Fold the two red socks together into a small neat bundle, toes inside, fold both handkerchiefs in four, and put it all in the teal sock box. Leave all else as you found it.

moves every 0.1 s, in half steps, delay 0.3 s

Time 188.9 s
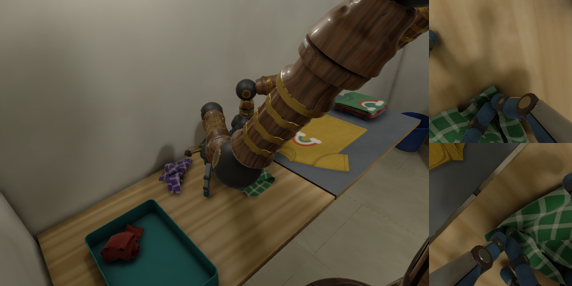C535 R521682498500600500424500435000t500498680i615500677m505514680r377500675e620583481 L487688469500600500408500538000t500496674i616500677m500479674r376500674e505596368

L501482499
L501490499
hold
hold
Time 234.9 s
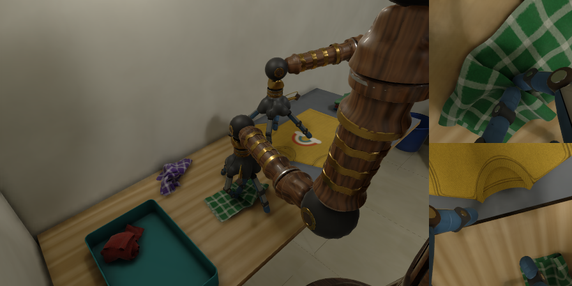C535 R547663498499600501463500407090t500445679i646500658m500555679r355500658e650570498 L512690444500600500418500443000t500535678i626500672m500522666r372500671e548612346

Li496500502m500521479r507500503
L501498499t500471483m500522478r506500503
L501494499r506500502
L500488497r504500502
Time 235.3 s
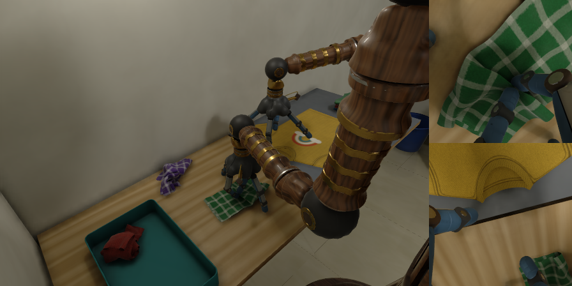C535 R547663498499600501463500407090t500445679i646500658m500555679r355500658e650570498 L511690444500600500418500443000t500533679i617500676m500520667r377500674e548612346

L500480497
L500468497
L500458497t500472483
L500454497
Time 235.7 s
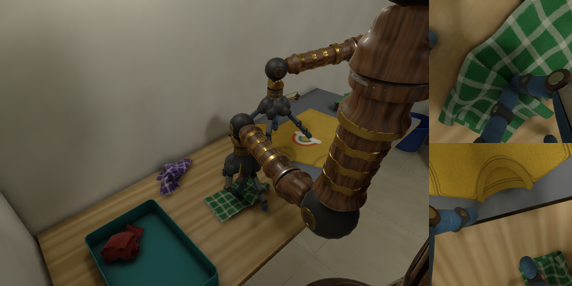C535 R547663498499600501463500407090t500445679i646500658m500555679r355500658e650571498 L512688444500600500418500443000t500532678i616500677m500518668r384500677e549612346

L499456499
L499468499
L500482497
L500492497
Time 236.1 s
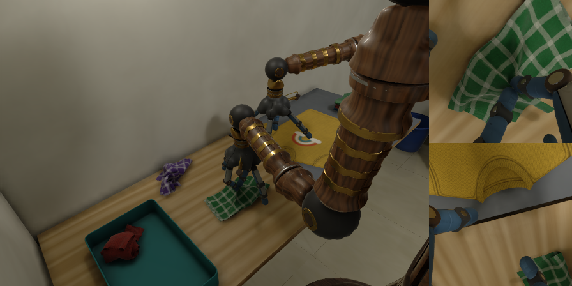C535 R547663498499600501463500407090t500445679i646500658m500555679r355500658e650570498 L512679444500600500418500443000t500532678i616500677m500518668r384500677e549612346

hold
hold
hold
L501504499
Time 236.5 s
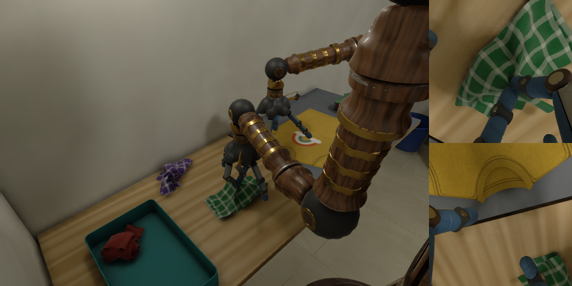C535 R547663498499600501463500407090t500445679i646500658m500555679r355500658e650570498 L512676444500600500418500443000t500532678i616500677m500518668r384500677e549612346

L501510499
L500520497
L500526497
L500522497
L500514497
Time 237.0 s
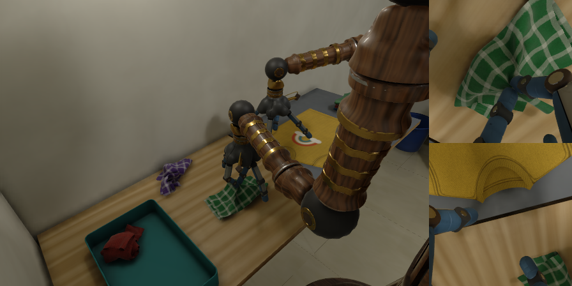C535 R547663498499600501463500407090t500445679i646500658m500555679r355500658e650570498 L512677444500600500418500443000t500532678i616500677m500518668r384500677e548612346

L499506499
hold
hold
hold
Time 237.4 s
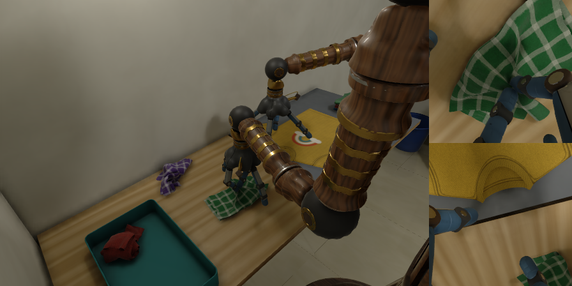C535 R547663498499600501463500407090t500445679i646500658m500555679r355500658e650570498 L512682444500600500418500443000t500532678i616500677m500518668r384500677e549612346

hold
Lt500475485i502500499m500518483r497500499
Lt500489493i514500492m500490502r486500492
Lt500506499i521500488m500456510r483500490
Lt500513501i521500487m500442511r475500483
Lt500516503i517500487m500446509r481500486
Lt500509502i511500491m500468502r489500491
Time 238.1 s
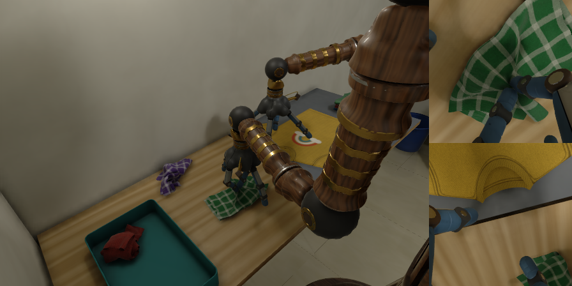C535 R547663498499600501463500407090t500445679i646500658m500555679r355500658e650570498 L512682444500600500418500443000t500532678i620500675m500517669r380500675e549612346

Lt500502501m500487500r495500496
hold
L500498494
hold
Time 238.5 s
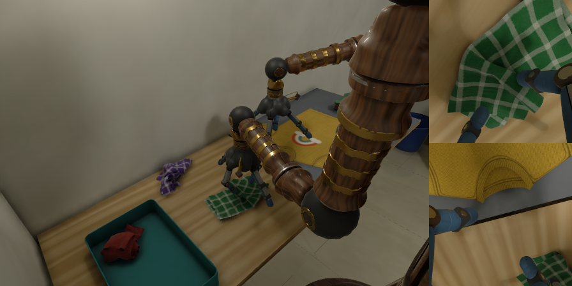C535 R547663498499600501463500407090t500445679i646500658m500555679r355500658e650570498 L512682444500600500418500443066t500545678i643500660m500459679r356500659e549612346

L497498494
L497498494
L499498493
L499498493
